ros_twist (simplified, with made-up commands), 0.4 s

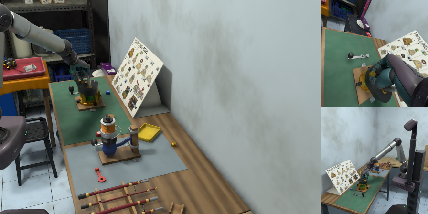R 324 438 125, 0 0 -100, 41 91 0, 6, tips 14 32 124, 15 62 125, 6 44 73, -10 41 65, -21 39 59. Base. Camera 639 -1054 794, 5 88 -48, 100 -5 3

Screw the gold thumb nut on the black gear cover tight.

twist: {linear: {x: 0.001, y: 0.002, z: 0.001}, angular: {x: 0.00, y: 0.00, z: -0.18}}
gripper: {position: 0.000}
thumb: {thumb_x: 0.005, thumb_y: 0.016, thumb_z: -0.007}
index: {index_x: 0.003, index_y: -0.014, index_z: -0.009}
middle: {middle_x: 0.000, middle_y: 0.000, middle_z: -0.006}
ring: {ring_x: 0.000, ring_y: 0.000, ring_z: -0.006}
little: {little_x: 0.001, little_y: 0.000, little_z: -0.003}
cmd_vel: {linear: {x: 0.000, y: 0.000}, angular: {z: 0.000}}
